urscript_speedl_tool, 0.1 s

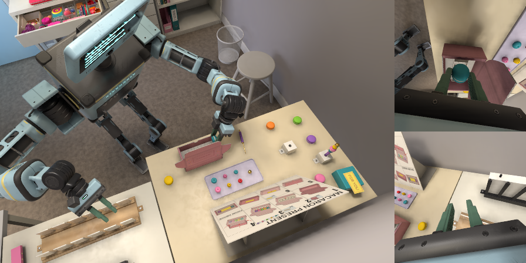R -349 792 124, 57 68 -46, -64 2 -77, 28. L 27 912 466, -35 90 -24, 29 -14 -95, 36. Base. Camera 1752, -5 87 48, 100 6 0

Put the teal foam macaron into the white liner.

speedl(in_tool([0.000, 0.000, 0.000, 0.00, 0.00, 0.00]), a=5) # right
rq_move(190) # right
speedl(in_tool([-0.026, 0.001, 0.039, 0.01, -0.12, -0.13]), a=5) # left
rq_move(172) # left
set_base([0.000, 0.000, 0.00])
